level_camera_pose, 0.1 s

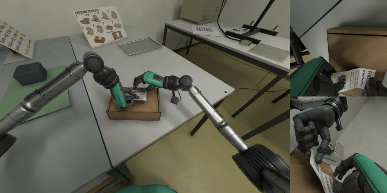R -31 371 384, -64 74 19, -71 -67 22, 5, tips 16 39 123, 23 59 126, 6 60 126, -10 40 66, -21 39 59. L -32 351 304, 76 52 39, 25 -79 56, 0, tips 16 -44 122, 17 -53 124, 6 -45 63, -10 -43 56, -22 -41 51. Base. Head -3 34. Camera 1183, 1 75 67, 100 -1 0
R492593346436574519429433522005t500500500i500500500m500500500r500500500l500500500 L492588326576552539525421556000t500500500i500500500m500500500r500500500l500500500 B500500500 E500500

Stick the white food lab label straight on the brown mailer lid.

R492594346436575519429433522013t499493503 L492588326576552538525421556000t500473485i507534478r499500500 E501499
